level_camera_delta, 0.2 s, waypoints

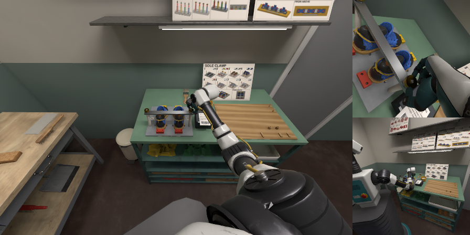R 95 558 612, 0 100 -1, -50 0 87, 15, tips 17 26 107, 17 67 108, 7 44 70, -10 42 62, -21 41 55. Base. Head -30 45. Camera 710, 0 71 71, 100 0 0

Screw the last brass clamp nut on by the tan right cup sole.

R500499500500501500503t490499500i510501500m500500500r500500500l500500499 B500500500 E501500
